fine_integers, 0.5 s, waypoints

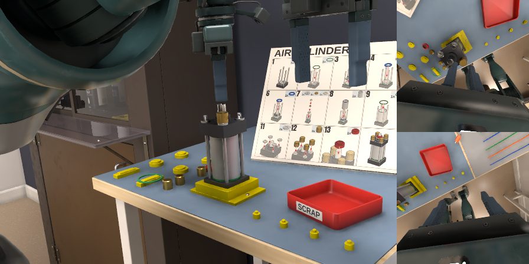R 364 -249 250, 1 -1 -100, -24 -97 0, 82. L 427 7 206, 0 1 -100, -69 -73 0, 26. Base. Camera -113 -530 310, 65 73 -22, 73 -68 -8
36369,-24907,25023,31122,-3804,153,8200,42653,701,20559,-29135,11602,34,2616,0,0,0

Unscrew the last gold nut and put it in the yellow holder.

36386,-24886,25016,31124,-3805,155,8200,42620,582,17407,-28858,12298,69,2616,-2,0,1
